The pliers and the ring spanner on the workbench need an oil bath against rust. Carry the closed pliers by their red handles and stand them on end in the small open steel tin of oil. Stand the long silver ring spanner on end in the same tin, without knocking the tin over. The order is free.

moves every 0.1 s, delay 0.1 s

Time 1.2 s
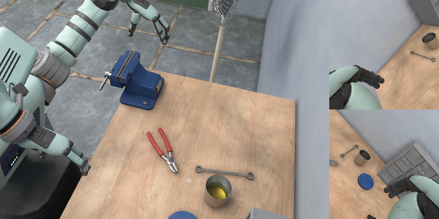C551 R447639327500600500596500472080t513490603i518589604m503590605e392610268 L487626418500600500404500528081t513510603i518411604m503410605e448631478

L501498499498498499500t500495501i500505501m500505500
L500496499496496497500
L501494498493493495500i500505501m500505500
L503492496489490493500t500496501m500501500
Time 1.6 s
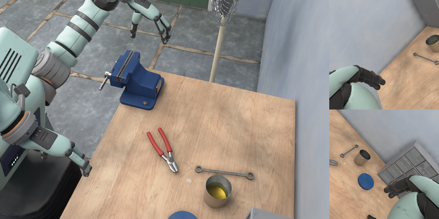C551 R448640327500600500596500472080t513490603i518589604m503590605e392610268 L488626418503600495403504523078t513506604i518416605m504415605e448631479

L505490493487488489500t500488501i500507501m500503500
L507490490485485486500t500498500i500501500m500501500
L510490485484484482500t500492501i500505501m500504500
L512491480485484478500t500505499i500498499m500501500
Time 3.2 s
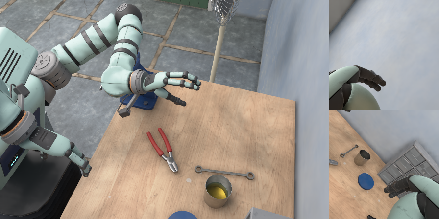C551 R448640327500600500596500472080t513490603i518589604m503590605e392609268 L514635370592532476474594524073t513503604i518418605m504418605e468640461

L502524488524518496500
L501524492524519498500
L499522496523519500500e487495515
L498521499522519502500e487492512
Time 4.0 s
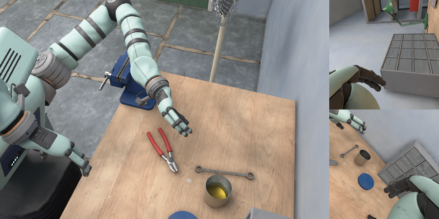C551 R448640327500600500596500472080t513490603i518589604m503590605e392610268 L513658364571555456510555583073t513503604i518418605m504418605e459637472

L492517505519520507500
L492518508520521507500e495471478
L492519510521521508500e504486479
L491521511522521509500e512497480
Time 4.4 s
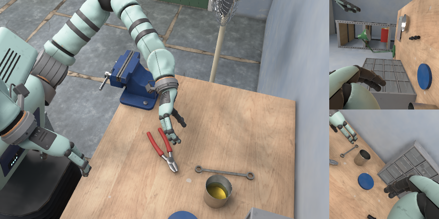C551 R448640327500600500596500472080t513490603i518589604m503590605e392610268 L510667367550574455534531589073t513503604i518418605m504418605e455623465

L490521511521523509500e517505480
L489521512521524509500e520509478
L488522513521524510500e521510475
L487521514521524510500e521510472
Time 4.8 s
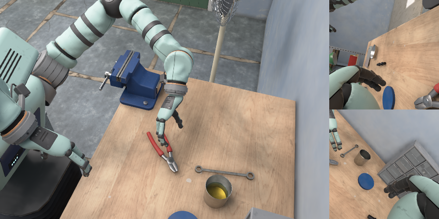C551 R448640327500600500596500472080t513490603i518589604m503590605e392610268 L505677373526591469561509578073t513503604i518418605m504418605e461623457

L487519513519523509500
L488517512517521508500
L489514510514518507500
L491511507510514506500
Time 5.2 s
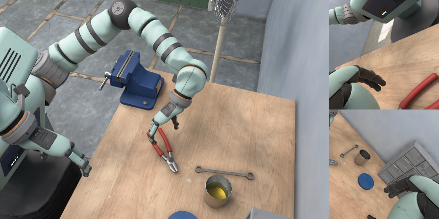C551 R448640327500600500596500472080t513490603i518589604m503590605e392610268 L499687380505600492585500553073t513503604i518418605m504418605e468626443

L493508505507510504500
L495505504505507503500
hold
L498499501
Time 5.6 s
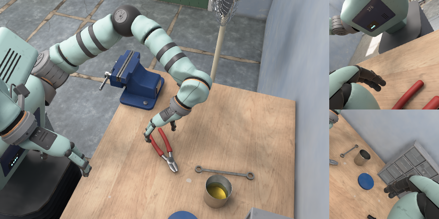C551 R448640327500600500596500472080t513490603i518589604m503590605e392610268 L498690382500600500590500543073t513503604i518418605m504418605e470627439

hold
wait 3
L498498500
L497498500
hold
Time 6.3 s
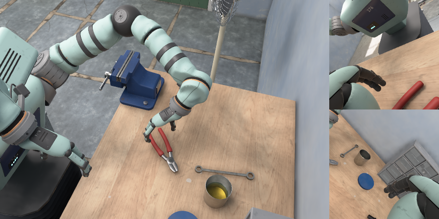C551 R448640327500600500596500472080t513490603i518589604m503590605e392610268 L497689382500600500590500543073t513503604i518418605m504418605e470627439

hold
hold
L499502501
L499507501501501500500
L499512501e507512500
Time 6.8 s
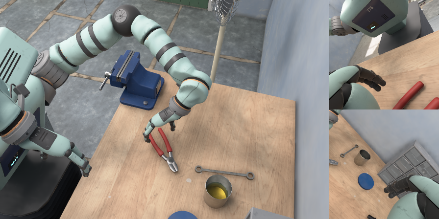C551 R448640327500600500596500472080t513490603i518589604m503590605e392610268 L497690382500600500590500543073t513503604i518418605m504418605e470627439

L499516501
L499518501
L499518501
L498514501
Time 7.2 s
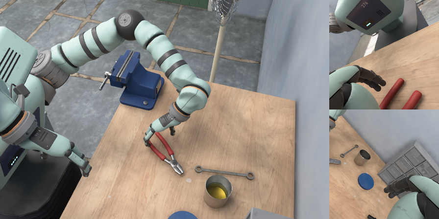C551 R448640327500600500596500472080t513490603i518589604m503590605e392609268 L497697383499600501591500542073t513503604i518418605m504418605e473632440

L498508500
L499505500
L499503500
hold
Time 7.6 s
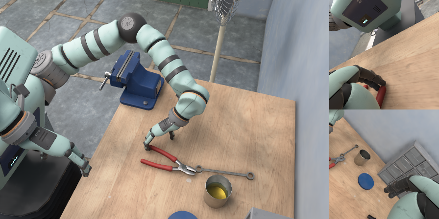C551 R448640327500600500596500472080t513490603i518589604m503590605e392609268 L497702383499600501591500542073t513503604i518418605m503417605e474634440

hold
L499495501t500502500i500498500m500498500
L499491500500500499500t500506499i500496500m500493500
L499485499500499499500i500495500m500494500
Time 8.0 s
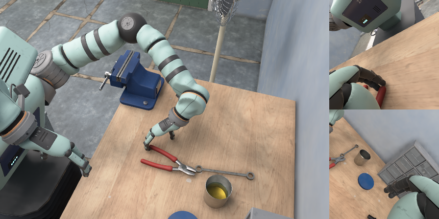C551 R448640327500600500596500472080t513490603i518589604m503590605e392609268 L497702383500600501591500542075t513504604i518416605m503417605e474634440

L499482498500497500500i500496499
L499483495500493500500
L499487492500489500500
L499492489500486500500
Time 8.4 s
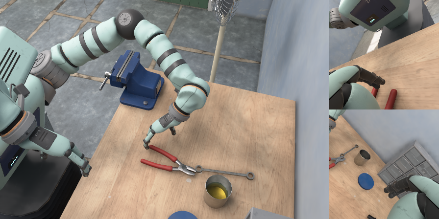C551 R448640327500600500596500472080t513490603i518589604m503590605e392609268 L497695380500600501586500551081t513509603i518415605m503411605e472631441

L499496487500483500500i500497499
L499499487500482500500
L499500487500482500500
L499499487499482499500e498496499
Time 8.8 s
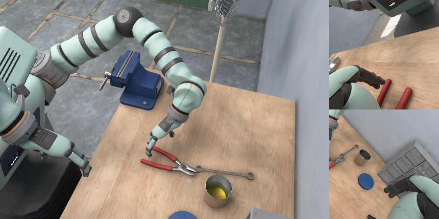C551 R448640327500600500596500472080t513490603i518589604m503590605e392609268 L497694375500600501572500570081t513509603i518414605m503411605e471630442

L499500487499482499500
L499502488500483500500
L499504489500485500500
L499508492499489499500
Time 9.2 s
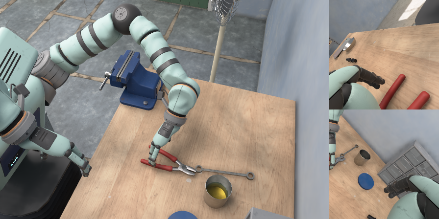C551 R448640327500600500596500472080t513490603i518589604m503590605e392610268 L498696369500600501550499586081t513509603i518413605m503411605e470628442

L499511495499493499500
L499511498500496500500
L499511499
L499508500
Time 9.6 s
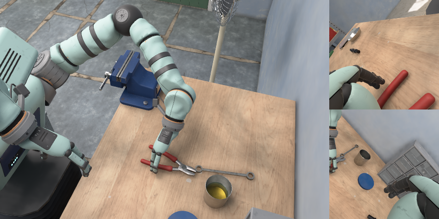C551 R448640327500600500596500472080t513490603i518589604m503590605e392610268 L498701367500600501542500591081t513509603i518413605m503411605e470629442

L499503501
L499500501
hold
hold
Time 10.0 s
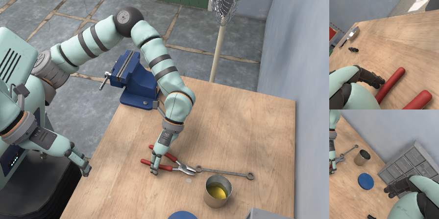C551 R448640327500600500596500472080t513490603i518589604m503590605e392610268 L498703367500600500542500591081t513509603i518413605m503411605e471630442

hold
Lt500491501i500504500m500506500
Li500504500
Li500503500
Lt500494500i500500499m500506500
Lt500494500i500498499m500506501
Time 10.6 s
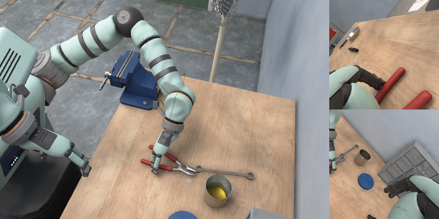C551 R448640327500600500596500472080t513490603i518589604m503590605e392610268 L498703367500600500542500591071t513501604i517419607m503415605e471630442

Lt500495500i500497499m500506501
Lt500499500i500493498m500506500
Lt500501500m500505500
Lm500505500
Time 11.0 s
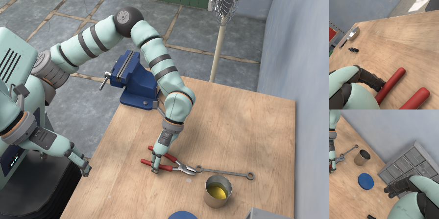C551 R448640327500600500596500472080t513490603i518589604m503590605e392610268 L498703367500600500542500591064t513496604i517419607m503420605e471630442

Lm500505500
Lm500505500
Lm500505500
Lm500505500
Lt500498500m500501500
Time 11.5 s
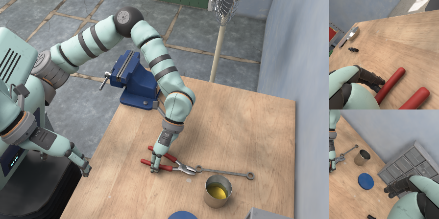C551 R448640327500600500596500472080t513490603i518589604m503590605e392610268 L498703367500600500542500591065t513497604i517414605m503424605e471630442

Lt500490500i500504501m500503500
Lt501478499i500512503m500506500
Lt502468494i500520502m500511499
Lt502471494i500518502m500511499
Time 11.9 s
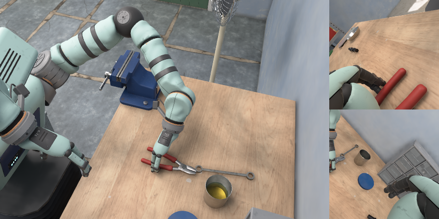C551 R448640327500600500596500472080t513490603i518589604m503590605e392610268 L498703367500600500542500591055t513490605i517420607m503426605e471630442

L499499500t501472492i500517499m501516497
L499498500t501471491m501517497
L499495500
L499491500t501472492
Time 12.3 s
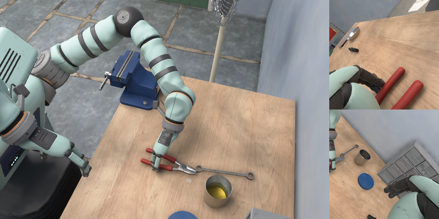C551 R448640327500600500596500472080t513490603i518589604m503590605e392610268 L498702367500600500542500591048t514486604i517425607m504427605e471630442

L498486500
L498481500
L499479500
L499479500
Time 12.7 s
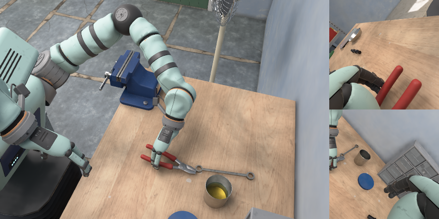C551 R448640327500600500596500472080t513490603i518589604m503590605e392610268 L498698367500600501542500591047t514487604i518426607m504427605e470628442

L499482500
L499486500
L498492501
hold
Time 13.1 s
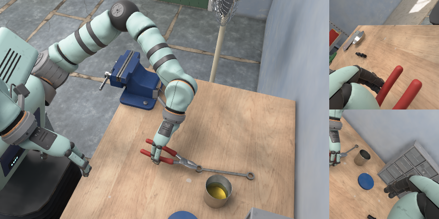C551 R448640327500600500596500472080t513490603i518589604m503590605e392610268 L498690367500600501542500591047t514487604i518426607m504428605e468625443

L499497500
hold
hold
L499494501498500502500
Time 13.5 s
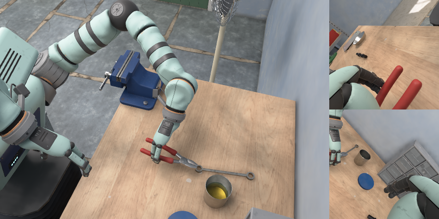C551 R448640327500600500596500472080t513490603i518589604m503590605e392610268 L498690367500600501542500591047t514487604i518426607m504428605e468625443

L500490502496500505500
L502484502495500509500
L504479502493499513500
L506474502490497517500
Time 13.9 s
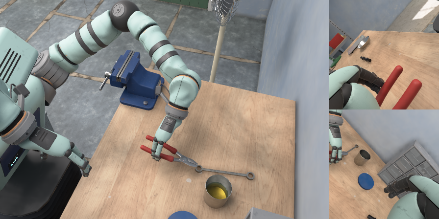C551 R448640327500600500596500472080t513490603i518589604m503590605e392610268 L498686368492600496542507591047t514487604i518426607m504428605e469627444

L507470502488495521500
L510467500487494524500
L512466498487492527500
L513469495487490527500t500471491i500513499
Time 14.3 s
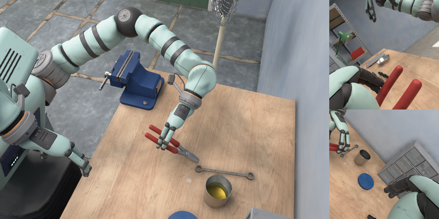C551 R448640327500600500596500472080t513490603i518589604m503590605e392610268 L502671367458587474525538589047t514487605i518426607m504428605e473635444

L515472493488488527500
L517476490490486527500e507514492
L517480488492484527500e505510495
L518483485493482526500e505508499
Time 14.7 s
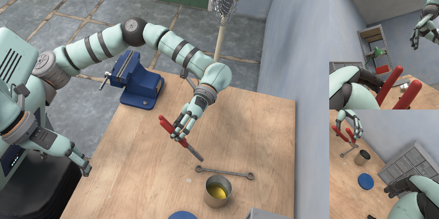C551 R448640327500600500596500472080t513490603i518589604m503590605e392610268 L508660364436562454494555583047t513487604i518427606m504428605e476640442

R498498500 L520485483494481526500e502505499
L521490481496480526500e502503498
L521493479498479525500e502502500
L522495478500479525500e502500498
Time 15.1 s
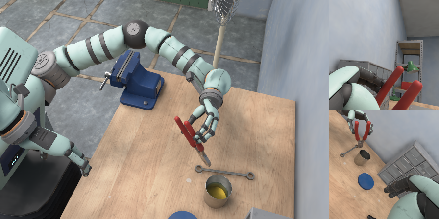C551 R448640327500600500596500472080t513490603i518589604m503590605e392609268 L517653356434529431450551570047t513487604i518427606m504428605e476641442

L522497477500479525500e501497494
Re502500499 L520498477501480522500e500496491
L517500478502482520500
L515501482502485517500
